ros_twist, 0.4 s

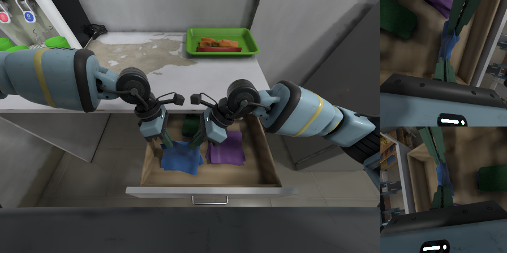R 421 -9 98, -24 56 -79, 96 0 -29, 3. L 426 68 97, -27 -29 -92, -96 -1 29, 3. Base. Head 0 57. Camera 232 0 501, 54 0 -84, 0 -100 0

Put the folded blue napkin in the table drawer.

right_twist: {linear: {x: 0.029, y: 0.001, z: -0.021}, angular: {x: 0.00, y: -0.13, z: 0.00}}
right_gripper: {position: 0.004}
left_twist: {linear: {x: 0.029, y: -0.001, z: -0.021}, angular: {x: 0.00, y: -0.14, z: 0.00}}
left_gripper: {position: 0.004}
cmd_vel: {linear: {x: 0.000, y: 0.000}, angular: {z: 0.000}}
head: {pan: 0.00, tilt: 0.00}
